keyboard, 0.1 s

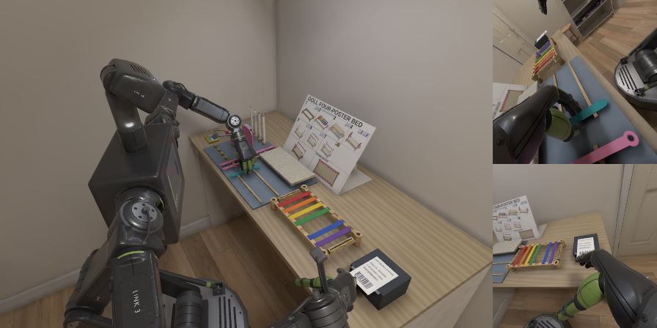R 133 658 447, -32 66 68, 94 18 28, 96, tips 15 -12 123, 21 106 124, 4 106 125, -13 107 122, -28 104 102. L -65 816 1122, 0 100 -1, -47 1 89, 15, tips 15 -30 124, 24 -60 126, 6 -61 125, -10 -40 65, -22 -39 59. Base. Camera 839, -4 57 82, 100 7 0

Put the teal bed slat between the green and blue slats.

L> x15 little 1 -1 -1
